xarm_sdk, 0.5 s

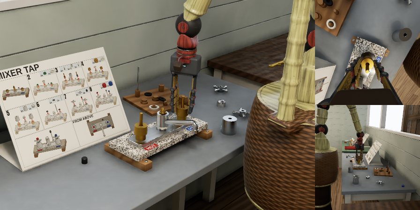R 399 180 109, 0 1 -100, -83 -56 0, 39. Base. Camera -808 1242 810, 72 -57 -40, -61 -80 4
arm.set_servo_cartesian([398.7, 179.8, 108.6, -180.0, 0.4, -55.8])
arm.set_gripper_position(253)
base.move(0.0, 0.0, 0.0)

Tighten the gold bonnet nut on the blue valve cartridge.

arm.set_servo_cartesian([399.1, 178.6, 108.0, -180.2, -0.5, -119.5])
arm.set_gripper_position(10)
base.move(0.1, 0.1, 0.0)
